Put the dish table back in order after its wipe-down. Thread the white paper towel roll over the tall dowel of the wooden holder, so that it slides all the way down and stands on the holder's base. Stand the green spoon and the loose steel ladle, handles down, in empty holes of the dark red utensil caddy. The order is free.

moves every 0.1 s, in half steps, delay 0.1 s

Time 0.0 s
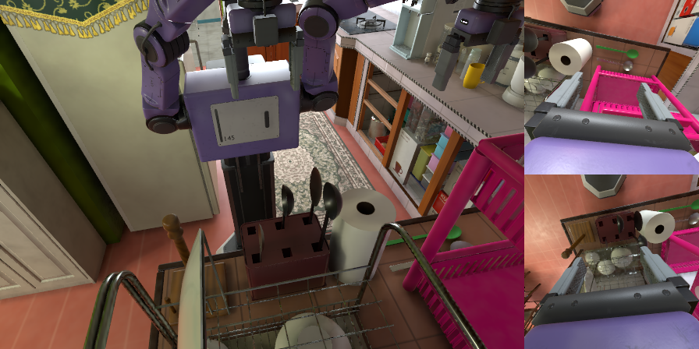C542 R496561368500600500599500517094e442550415 L594572387500600500599500517094e530546433

hold
R500494500e500494500 L500494500
R500480500e500480500 L500480500e500480500
R500462500e500464500 L500462500e500462500
R500446500e504454498 L499448501e501450501
R499442501e504450498 L499442501e501446501
R499448501e500446500 L499448501e499448499
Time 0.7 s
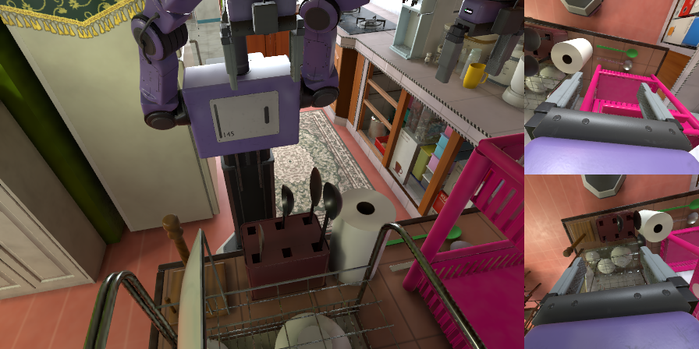C542 R496555368500600500599500517094e442545415 L594567387500600500599500517094e530541433

R500466500e496458502 L500464500e499462499
hold
hold
hold
L500500500
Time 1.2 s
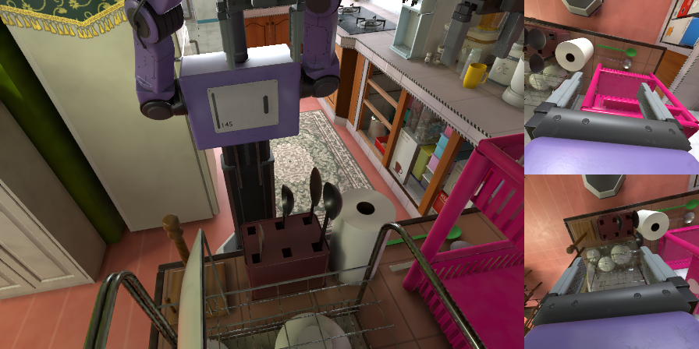C542 R496548368500600500599500517094e442537415 L594560387500600500599500517094e530534433

hold
hold
hold
L503508500501504501500
L506530500504512507500e514498502
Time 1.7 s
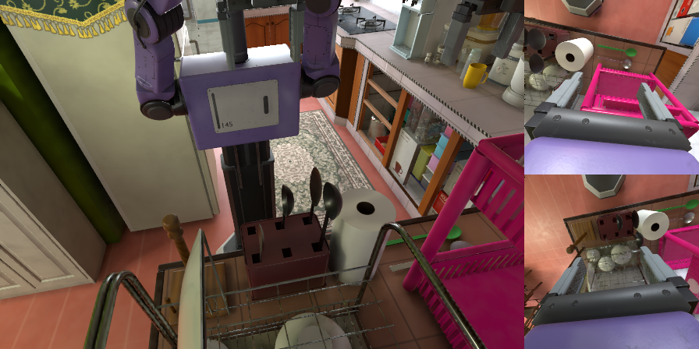C542 R496548368500600500599500517094e442537415 L594560387500600500599500516094e530534433

L511564500509526517500e531494505
L514602500513542524500e551492510
L509634503516560532500e567492514
L493656502515578536500e580494518
L472666501511596541500e587496522
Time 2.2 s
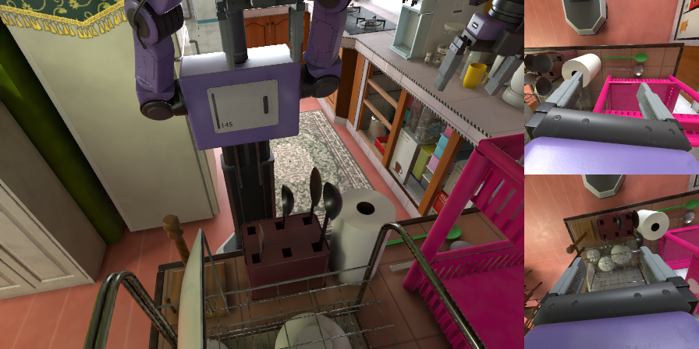C542 R496548368500600500599500517094e442538415 L596582387484598512597518484094e541533435

L449662498504610542500e593500525
L428646498495622540500e593504527
L415624494485626539500e588508532
L411598489478622534500e580512532
L415572485475610529500e571514529
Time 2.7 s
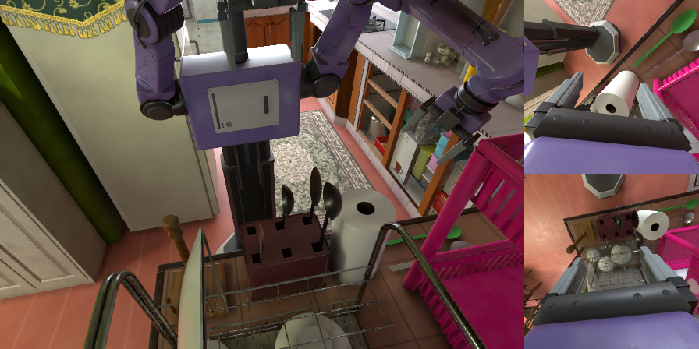C542 R496548368500600500599500517094e442537415 L581613386474592529542538418094e560534441

L426548485474592522500e556514526
L443530487478570515500e542510520
L464514491485542510500
L482506496493520504500
hold
